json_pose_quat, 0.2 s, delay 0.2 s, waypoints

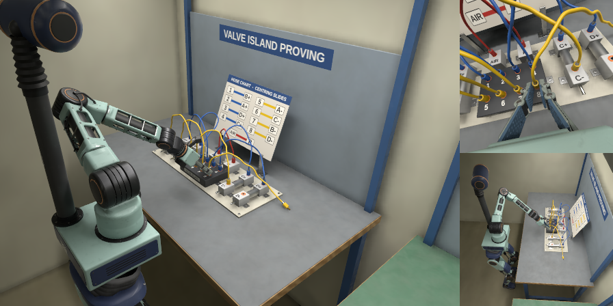R 523 245 76, 66 0 -75, -1 -100 0, 16. Base. Camera -270 -838 899, 57 67 -48, 77 -64 2
{"arm": {"position": [0.523, 0.245, 0.076], "rotation": [0.001, -0.935, 0.004, -0.354], "gripper": 0.016}, "base": [0.000, 0.000, 0.000]}

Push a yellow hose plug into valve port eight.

{"arm": {"position": [0.523, 0.245, 0.058], "rotation": [0.000, -0.937, 0.002, -0.348], "gripper": 0.000}}
